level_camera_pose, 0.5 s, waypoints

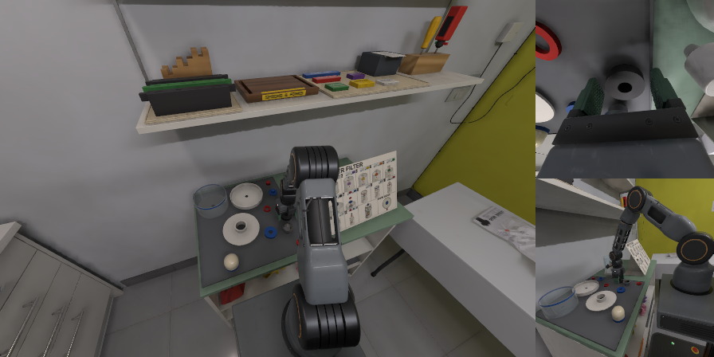R 91 720 523, 0 100 -1, 95 0 32, 73. Base. Camera 744, 0 68 73, 100 0 0
R523680381500600499595500532073 B500500500

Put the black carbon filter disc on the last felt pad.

R523680381500600500595500532045
